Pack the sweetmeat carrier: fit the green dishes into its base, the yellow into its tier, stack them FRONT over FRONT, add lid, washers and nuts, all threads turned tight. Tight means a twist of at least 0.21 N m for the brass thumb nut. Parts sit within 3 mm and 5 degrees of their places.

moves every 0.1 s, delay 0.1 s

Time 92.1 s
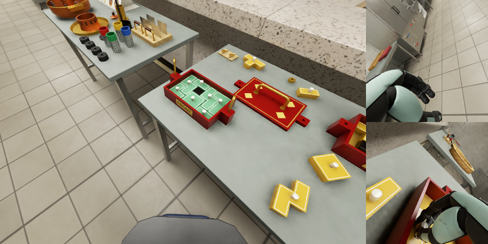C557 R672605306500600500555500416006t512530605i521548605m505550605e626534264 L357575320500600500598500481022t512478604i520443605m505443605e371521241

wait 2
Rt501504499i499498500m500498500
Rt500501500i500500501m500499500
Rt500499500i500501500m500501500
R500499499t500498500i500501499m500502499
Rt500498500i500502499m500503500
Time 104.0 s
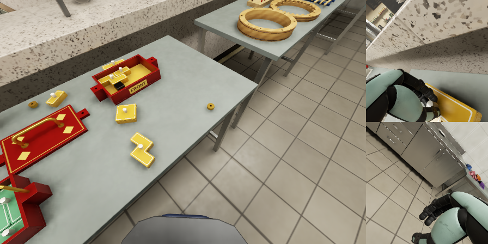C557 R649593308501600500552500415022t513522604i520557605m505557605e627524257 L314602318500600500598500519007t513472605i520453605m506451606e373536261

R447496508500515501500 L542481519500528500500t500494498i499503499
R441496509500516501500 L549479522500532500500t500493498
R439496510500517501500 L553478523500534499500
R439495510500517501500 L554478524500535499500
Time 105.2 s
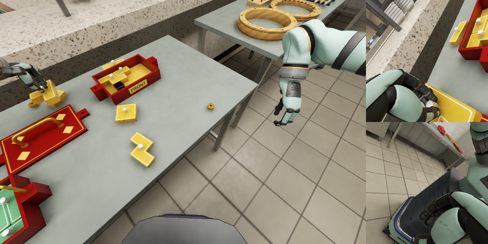C557 R570590320501600500482500402022t513522604i520557605m505557605e612534283 L382585350499600500520500402007t513472604i520453605m506451605e373525254

R438500510500517501500 L558498526500538499500
R438502509500517502500 L557499526501537499500
R439504509501517502500 L557502525501537499500
R440507509501517501500 L557504525501537500500
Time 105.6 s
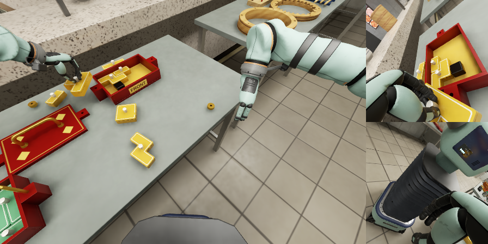C557 R543591325501600500458500409022t513522604i520557605m505557605e600543293 L407586362500600500464499407007t513472604i520453605m506451605e378529268

R439510508500517501500 L557505525501537500500
R440512509501517501500 L554507524500535500500
R445512508501516501500 L547506520500530500500
R452510507501514502500 L539504516501525500500
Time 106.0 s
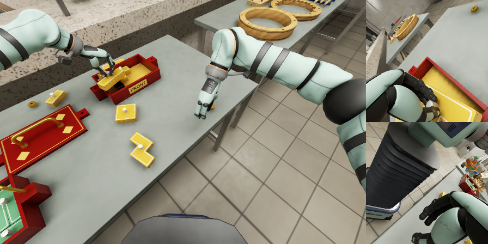C557 R513596329501600499434500425022t513522604i520557605m505557605e580553300 L433590374500600499418499443007t513472604i520453605m506451605e397542292

R465507504501510502500 L529502510501518500500
R477504502501507501500 L519501505501512500500
R488502501 L510499501
hold
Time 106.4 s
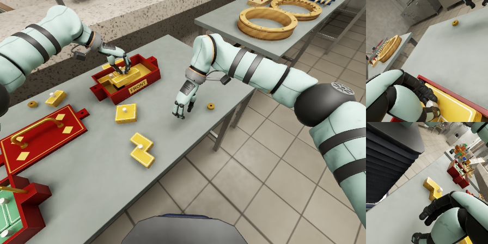C557 R502599331500600499427500432022t513522604i520557605m505557605e572556301 L442591378500600500408500461007t513472604i520453605m506451605e407545298

hold
L500498498500500500500
hold
hold
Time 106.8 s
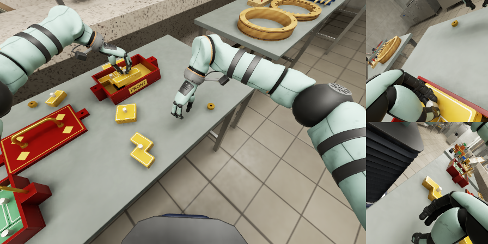C557 R502599331500600500427500432022t513522604i520557605m505557605e571557302 L442591378500600500408500461007t513472604i520453605m506451605e408545299

Lm499505498
R501498498 L501497498
hold
L501496498
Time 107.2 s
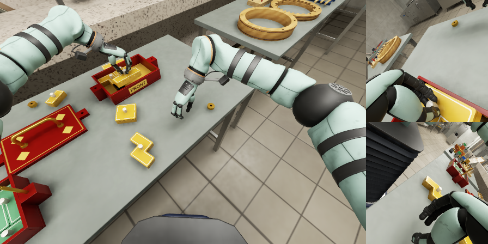C557 R502599331500600500427500432022t513522604i520557605m505557605e572557302 L442591378500600500408500461006t513472604i520454605m505452605e408545299

hold
hold
hold
L500499498501502500500
L499500499502504499500
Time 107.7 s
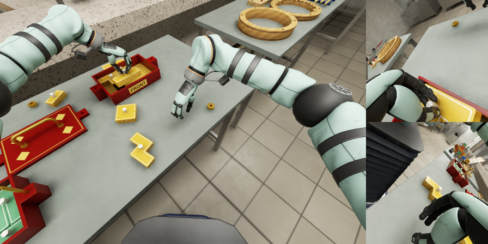C557 R502599331500600500427500432022t513522604i520557605m505557605e572557302 L442591378500600500408500461006t513472604i520454605m505452605e408545299

L500501499502503499500
L501501498
L501502498
L502504498
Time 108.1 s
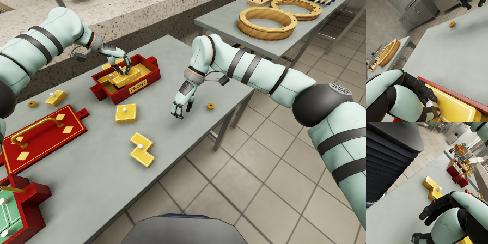C557 R502599331500600500427500432022t513522604i520557605m505557605e572557302 L442592378501600502406502465006t513472604i520454605m505452605e408546299

L503507497
L503509496
L502510496
L501510497
